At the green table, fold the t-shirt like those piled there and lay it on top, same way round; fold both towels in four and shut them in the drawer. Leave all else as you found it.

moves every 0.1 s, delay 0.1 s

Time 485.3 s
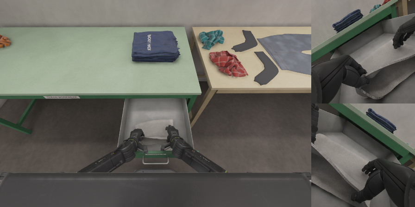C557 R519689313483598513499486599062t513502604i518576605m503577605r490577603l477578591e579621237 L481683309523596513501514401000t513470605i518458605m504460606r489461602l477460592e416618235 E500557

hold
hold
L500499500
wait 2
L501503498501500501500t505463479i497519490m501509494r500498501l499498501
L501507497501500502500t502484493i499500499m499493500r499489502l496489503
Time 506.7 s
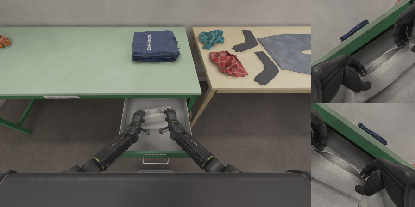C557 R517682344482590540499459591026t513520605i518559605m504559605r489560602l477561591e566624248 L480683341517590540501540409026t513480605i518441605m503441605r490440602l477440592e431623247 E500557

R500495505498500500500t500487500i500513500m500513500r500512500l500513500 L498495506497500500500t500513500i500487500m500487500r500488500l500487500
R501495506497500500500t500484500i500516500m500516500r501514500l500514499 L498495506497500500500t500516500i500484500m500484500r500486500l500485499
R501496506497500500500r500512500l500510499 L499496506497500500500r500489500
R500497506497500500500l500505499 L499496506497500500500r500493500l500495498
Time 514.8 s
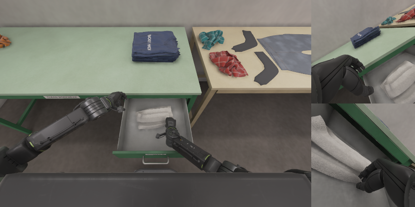C557 R520694335497595531507469595005t512528605i518546607m503544606r489541602l477544592e566623252 L460632335526596514501514401050t513492604i518429605m503430605r490429602l478430593e391596256 E500557

R501501499505500500500t501512496i498492497
R501501500t503528488i497484493m501491495
Rt506539478i497476488m501487492
Rt507542475i496475487m501486492
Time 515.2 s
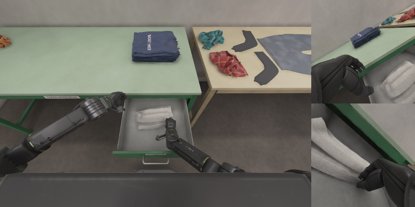C557 R520694335497593537507463593002t511529606i518544606m503543607r489539602l477540592e566624251 L460632335526596514501514401050t513492604i518429605m503430605r490429602l478430593e391596256 E500557

L501499499
Ri496476487
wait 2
R501495498
R501489497
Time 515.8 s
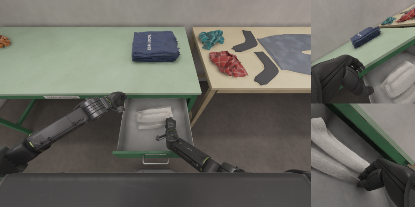C557 R520694334497593538507463593001t512530605i518543606m504543607r489539602l477540592e565624250 L460632335526596514501514401050t513492604i518429605m503430605r490429602l478430593e391596256 E500557

R501484497
R501482496
R500482496
R500482496e510498497
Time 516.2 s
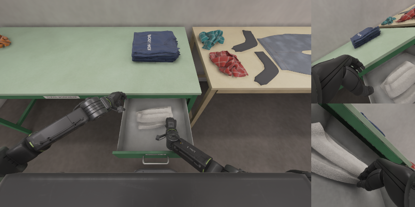C557 R520690334497593538507463593001t512530605i518543606m504543607r489539602l477540592e568623249 L460632335526596514501514401050t513492604i518429605m503430605r490429602l478430593e391596256 E500557

R500482497e510498498
R501483496e510498498
R501487497
hold
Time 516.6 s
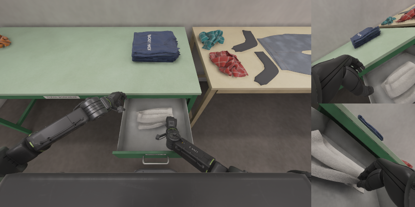C557 R520684333497593538507463593001t512530605i518543606m504543607r489539602l477540592e571623247 L460632335526596514501514401050t513492604i518429605m503430605r490429602l478430593e391596256 E500557

hold
hold
hold
R497489499501499499500 L499499499
R495478500 L497498498500501499500
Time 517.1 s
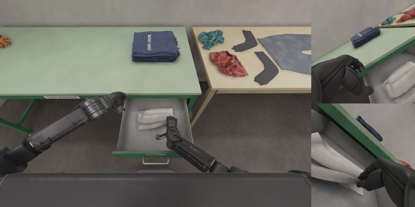C557 R520683332497593538507463593001t512530605i518543606m504543607r489539602l477540592e572623247 L460632335526596514501514401050t513492604i518429605m503430605r490429602l478430593e391596256 E500557

R493468500502498498500 L496498498500502498500
R493464500502498498500 L495498497501502498500
R492462500502498498500 L495498497501502498500
R492460501502498498500 L495498497501502498500
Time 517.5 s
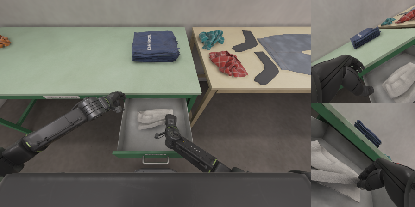C557 R518675333498592539505461592001t512530605i518543606m504543607r489539602l477540592e573622247 L459631334528595514500514401050t513492604i518429605m503430605r490429602l478430593e389594255 E500557

R493459501502498499500e508497506 L496498497501503498500
R493458501502497498500 L496498498
R494457501502497498500 L496498498500502498500
R494456501502497498500 L496497498500502498500
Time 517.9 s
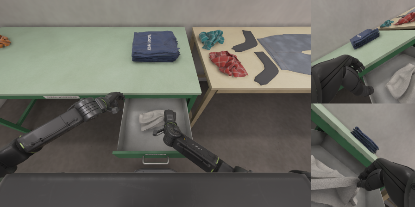C557 R516663333499591541502459591001t512530605i518543606m504543607r489539602l477540592e576622248 L458631334530594514498515401050t513492604i518429605m503430605r490429602l478430593e387592254 E500557

R495455502504497499500 L495497498501502498500
R495454502506497500500 L496498497
R495452502507497500500e504497509 L496498497501502499500
R495450503508498500500e504497511 L496498497
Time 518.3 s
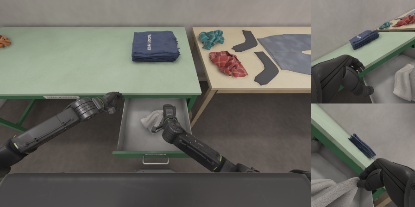C557 R514649334499590544498456590001t512530605i518543606m504543607r489539602l477540592e577621249 L456630333532594514496516401050t513492604i518429605m503430605r490429602l478430593e386590253 E500557

R496448504508498500500 L496498498500501498500
R496447504508498501500 L497498498500501498500
R496446505508497501500 L496498498500501498500
R496445505509497501500 L496498498501502499500
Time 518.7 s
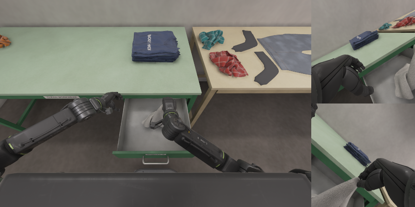C557 R512633335498586551496449586001t512530605i518543606m504544607r489539602l477540592e578620253 L455630333534593514495516401050t513492604i518429605m503430605r490429602l478430593e384588252 E500557

R497445506509497500500e492500511 L496498498501502498500
R498445506509497500500e488501510 L497498498
R499445506508497501500e482504506 L497498498
R500445506508498501500e482503509 L497498497500501499500
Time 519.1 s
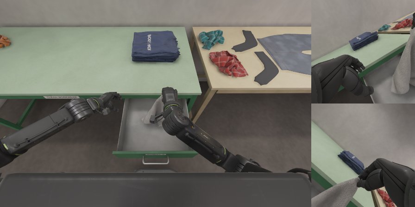C557 R511616338496581558494442581001t512530605i518543606m504544607r489539602l477540592e576620257 L453630332536592514493517402050t513492604i518429605m503430605r490429602l478430593e383586251 E500557

R501446507508498501500e482501511 L497498497500501498500
R502446507509498501500e480501512
R503447508509497501500e483498516 L497499498
R504446509509497501500 L498498498500500499500
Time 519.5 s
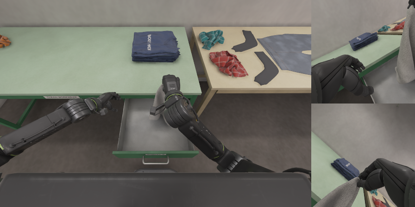C557 R510599340493576565492435576001t512530605i518544606m504544607r489539602l477540592e570620260 L452629332537592513493517402050t513492604i518429605m503430605r490429602l478430593e381584250 E500557

R506446510509497501500 L498498498500500498500
R506446510508497501500 L498498498
R507446510508498501500 L498498498500501498500
R508446510508498501500 L498498497
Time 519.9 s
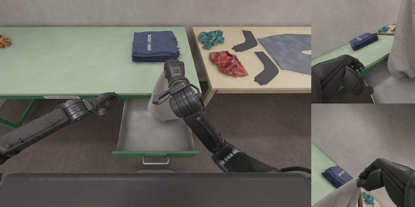C557 R511582344490570571490428569001t512531605i519544606m504544607r489539602l477540592e567618267 L452629331539591513493517402050t513492604i518429605m503430605r490429602l478430593e381582249 E500557

R508446509509498502500e500481534 L498498497
R509447509509497502500 L498498497500500499500
R509448508509497501500 L499498498500500498500
R508449507508497501500 L499498498
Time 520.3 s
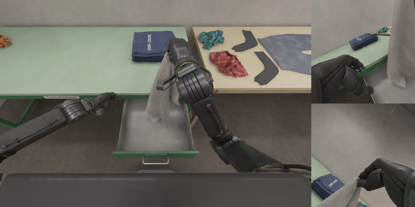C557 R513565348488563576490423562000t512531605i519544606m504544607r489539602l477540592e566613278 L451628331540591513492517402050t513492604i518429605m503430605r490429602l478430593e380581248 E500557

R508450506508498501500e503475530 L498498498500500498500
R507451505508499502500e505474529 L497498497
R508452504509500502500e505474527 L497498497500500498500
R507453503509500502500 L498498497
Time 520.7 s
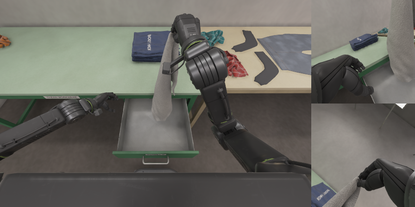C557 R515549350485557581489418556000t512531605i519544606m504544608r489539602l477540592e567605288 L450628331542590513493517402050t513492604i518429605m503430605r490429602l478430593e379580248 E500557

R507454503509500502500 L498498497500501498500
R508455503509500502500 L498497498500501498500
R508456503509500501500 L497498498
R508457502509500501500 L497498497500500498500
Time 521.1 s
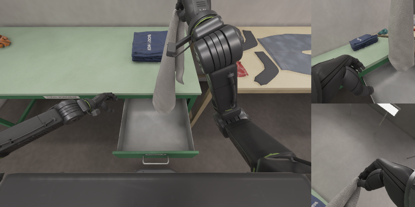C557 R517535352484549586491413548000t512531605i519544606m504544608r489539602l477540592e566597295 L449628330544589512492517402050t513492604i518429605m503430605r490429602l478430593e378578247 E500557

R508457502509500502500 L497498497500500498500
R508460501508500502500 L498497497500500498500
R506470500
R504483499504500501500
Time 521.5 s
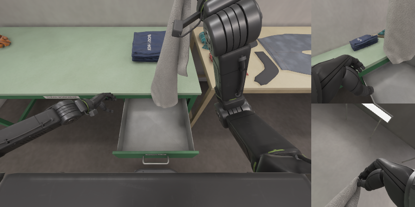C557 R519521353483540590492409540000t512531605i519544606m504544608r489539602l477540592e566590301 L448627329546588512493517402050t513492604i518429605m503430605r490429602l478430593e377576246 E500557

L500499499
R502497499
hold
hold
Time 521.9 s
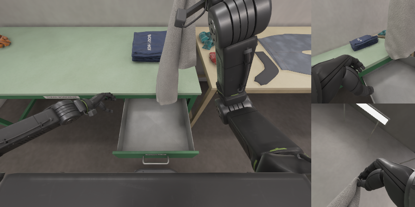C557 R520517353483538591493407537000t512531605i519544606m504544608r489539602l477540592e565588302 L448627329547588512493517402050t513492604i518429605m503430605r490429602l478430593e377575246 E500557

hold
hold
R502500498
hold
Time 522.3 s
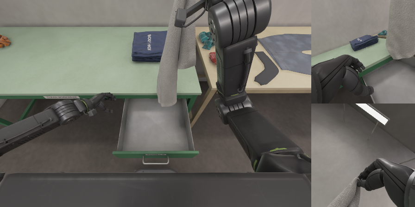C557 R520517354483537591493407537000t512531605i519544606m504544608r489539602l477540592e565588302 L448627329547588512493517402050t513492604i518429605m503430605r490429602l478430593e377575246 E500557

hold
R502499498
hold
hold
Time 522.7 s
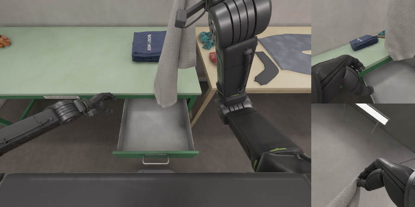C557 R520517353483537591493407537000t512531605i519544606m504544608r489539602l477540592e566588302 L448627329547588512493517402050t513492604i518429605m503430605r490429602l478430593e377575246 E500557

hold
hold
hold
hold
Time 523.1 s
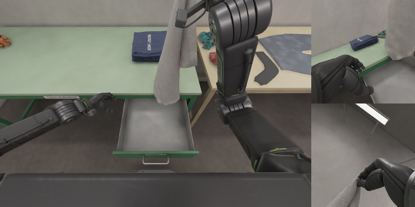C557 R520517353483537591493407537000t512531605i519544606m504544608r489539602l477540592e566588302 L448627329547588512493517402050t513492604i518429605m503430605r490429602l478430593e377575246 E500557

hold
hold
hold
hold
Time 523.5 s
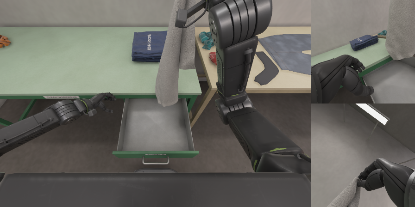C557 R520517353483537591493407537000t512531605i519544606m504544608r489539602l477540592e566588302 L448627329547588512493517402050t513492604i518429605m503430605r490429602l478430593e377575246 E500557

hold
hold
hold
hold
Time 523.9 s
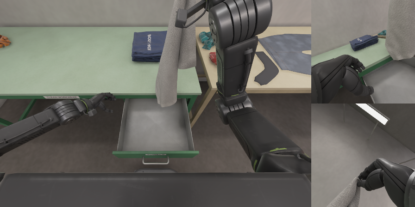C557 R520517353483537591493407537000t512531605i519544606m504544608r489539602l477540592e566588302 L448627329547588512493517402050t513492604i518429605m503430605r490429602l478430593e377575246 E500557

hold
hold
hold
hold
